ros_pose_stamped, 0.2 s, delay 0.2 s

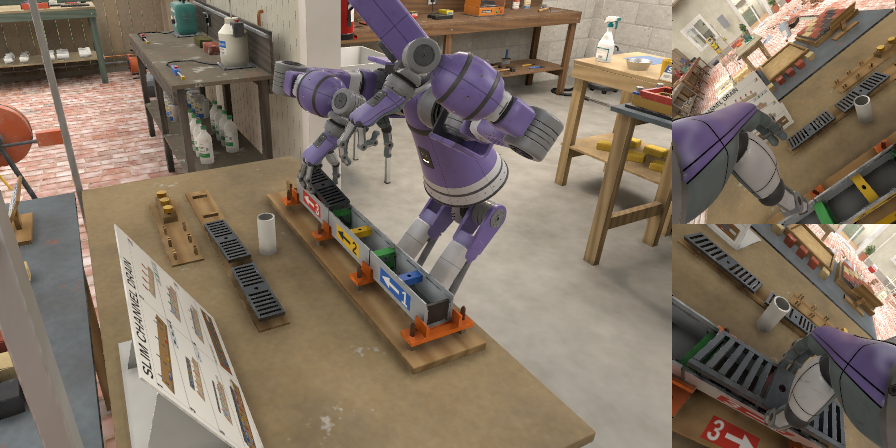R 429 44 133, -15 -6 -99, 98 -14 -14, 54, tips 15 12 124, 24 81 126, 7 81 125, -10 42 56. L 477 324 318, 0 0 -100, -99 17 0, 78, tips 15 0 124, 24 -93 125, 6 -93 125, -10 -40 66. Base. Camera 1079 1213 728, -45 -76 -47, -86 51 0
right_pose: {position: {x: 0.4288, y: 0.0437, z: 0.1328}, orientation: {x: -0.750, y: -0.657, z: 0.075, w: 0.026}}
right_gripper: {position: 0.0542}
right_thumb: {thumb_x: 0.0148, thumb_y: 0.0118, thumb_z: 0.1244}
right_index: {index_x: 0.0241, index_y: 0.0808, index_z: 0.1256}
right_middle: {middle_x: 0.0068, middle_y: 0.0811, middle_z: 0.1253}
right_ring: {ring_x: -0.0099, ring_y: 0.0424, ring_z: 0.0560}
left_pose: {position: {x: 0.4775, y: 0.3239, z: 0.3176}, orientation: {x: 0.643, y: -0.766, z: -0.002, w: 0.001}}
left_gripper: {position: 0.0780}
left_thumb: {thumb_x: 0.0152, thumb_y: -0.0003, thumb_z: 0.1245}
left_index: {index_x: 0.0236, index_y: -0.0933, index_z: 0.1254}
left_middle: {middle_x: 0.0063, middle_y: -0.0933, middle_z: 0.1253}
left_ring: {ring_x: -0.0099, ring_y: -0.0405, ring_z: 0.0663}
base: {forward: 0.0000, left: 0.0000, turn_left: 0.000}

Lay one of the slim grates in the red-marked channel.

right_pose: {position: {x: 0.4279, y: 0.0437, z: 0.1293}, orientation: {x: -0.754, y: -0.656, z: 0.036, w: -0.018}}
right_gripper: {position: 0.0397}
right_thumb: {thumb_x: 0.0160, thumb_y: 0.0243, thumb_z: 0.1235}
right_index: {index_x: 0.0236, index_y: 0.0750, index_z: 0.1245}
right_middle: {middle_x: 0.0065, middle_y: 0.0751, middle_z: 0.1243}
right_ring: {ring_x: -0.0099, ring_y: 0.0416, ring_z: 0.0565}
left_pose: {position: {x: 0.4774, y: 0.3238, z: 0.3176}, orientation: {x: 0.643, y: -0.766, z: -0.002, w: 0.001}}
left_gripper: {position: 0.0785}
left_thumb: {thumb_x: 0.0154, thumb_y: -0.0003, thumb_z: 0.1245}
left_index: {index_x: 0.0236, index_y: -0.0935, index_z: 0.1253}
left_middle: {middle_x: 0.0063, middle_y: -0.0935, middle_z: 0.1253}
left_ring: {ring_x: -0.0099, ring_y: -0.0406, ring_z: 0.0655}
